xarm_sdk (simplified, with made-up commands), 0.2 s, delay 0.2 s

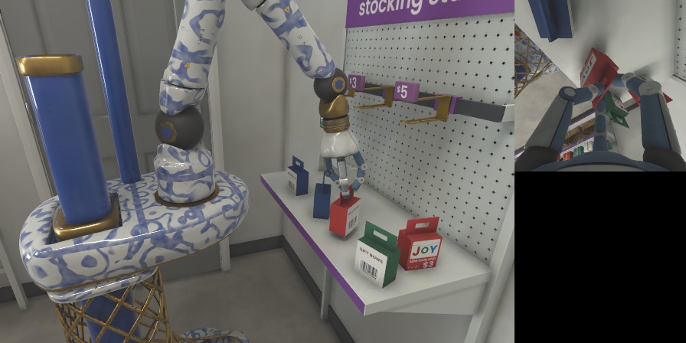R 408 -180 131, 15 -14 -98, 36 -91 19, 20, tips 0 -1 143, 23 13 146, -23 14 147. Base. Camera -79 -716 461, 39 84 -38, 90 -43 -2
arm.set_servo_cartesian([408.4, -179.7, 130.9, 169.3, -5.3, 22.4])
arm.set_gripper_position(120)
arm.move_thumb(0.0, -0.8, 143.2)
arm.move_index(23.2, 13.2, 146.3)
arm.move_middle(-22.9, 13.5, 146.7)
base.move(0.0, 0.0, 0.0)

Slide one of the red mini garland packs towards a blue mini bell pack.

arm.set_servo_cartesian([406.6, -181.2, 127.7, 169.0, -5.2, 21.0])
arm.set_gripper_position(111)
arm.move_thumb(0.0, 5.3, 139.9)
arm.move_index(22.0, 7.5, 144.8)
arm.move_middle(-21.4, 7.8, 145.1)
